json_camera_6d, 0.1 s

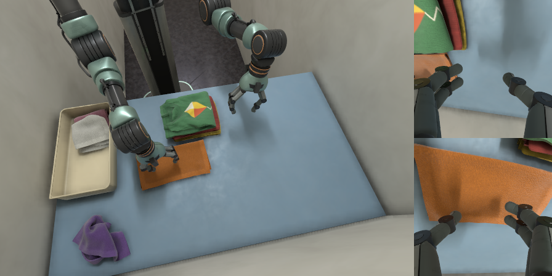R -159 92 709, 14 41 90, 88 -47 8, 65, tips 0 -42 146, 12 41 147, -12 41 147. L 133 -107 705, -13 62 77, 99 0 17, 61, tips 0 39 146, 12 -38 147, -12 -38 147. Base. Camera 760, 0 -40 -92
{"right": {"position": [-0.159, 0.092, 0.709], "rotation": [-0.457, -0.779, 0.430, 0.878, -0.473, 0.076], "gripper": 0.065, "thumb": [0.000, -0.042, 0.146], "index": [0.012, 0.041, 0.147], "middle": [-0.012, 0.041, 0.147]}, "left": {"position": [0.133, -0.107, 0.705], "rotation": [-0.107, -0.784, 0.611, 0.985, 0.000, 0.172], "gripper": 0.061, "thumb": [0.000, 0.039, 0.146], "index": [0.012, -0.038, 0.147], "middle": [-0.012, -0.038, 0.147]}, "base": [0.000, 0.000, 0.000]}

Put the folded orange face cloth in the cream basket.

{"right": {"position": [-0.142, 0.084, 0.718], "rotation": [-0.372, -0.833, 0.409, 0.925, -0.368, 0.091], "gripper": 0.065, "thumb": [0.000, -0.042, 0.146], "index": [0.012, 0.041, 0.147], "middle": [-0.012, 0.041, 0.147]}, "left": {"position": [0.133, -0.107, 0.705], "rotation": [-0.107, -0.784, 0.611, 0.985, 0.000, 0.172], "gripper": 0.061, "thumb": [0.000, 0.040, 0.146], "index": [0.012, -0.038, 0.147], "middle": [-0.012, -0.039, 0.147]}, "base": [0.000, 0.000, 0.000]}
